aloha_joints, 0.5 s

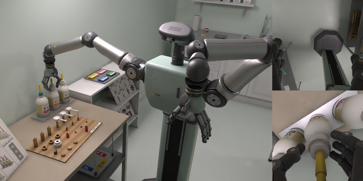R joints -5 115 -53 56 -49 52 80, 199 -856 179, 0 0 -100, 97 -26 0, 52, tips 0 -33 145, 23 33 146, 0 37 147, -23 30 146. L joints 163 34 -133 113 -78 54 -119, 425 233 420, 0 0 -100, 0 -100 0, 126, tips 0 76 145, 23 -74 147, 0 -74 147, -23 -74 147. Torso joints 714. Base. Camera 1174 482 940, -75 -49 -44, -56 82 5
[2.850, 0.599, -2.326, 1.968, -1.357, 0.937, -2.075, 1.00, 0.000, 0.076, 0.145, 0.023, -0.074, 0.147, 0.000, -0.074, 0.147, -0.023, -0.074, 0.147, -0.092, 2.010, -0.925, 0.980, -0.851, 0.903, 1.398, 0.41, 0.000, -0.033, 0.145, 0.023, 0.033, 0.146, 0.000, 0.037, 0.147, -0.023, 0.030, 0.146, 0.714, 0.000, 0.000, 0.000]

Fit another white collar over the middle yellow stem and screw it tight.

[2.850, 0.599, -2.326, 1.969, -1.357, 0.937, -2.074, 1.00, 0.000, 0.076, 0.145, 0.023, -0.074, 0.147, 0.000, -0.074, 0.147, -0.023, -0.074, 0.147, -0.183, 2.100, -1.083, 1.093, -0.418, 0.966, 0.589, 0.40, 0.000, -0.035, 0.145, 0.023, 0.033, 0.146, 0.000, 0.034, 0.147, -0.023, 0.033, 0.147, 0.714, 0.000, 0.000, 0.001]
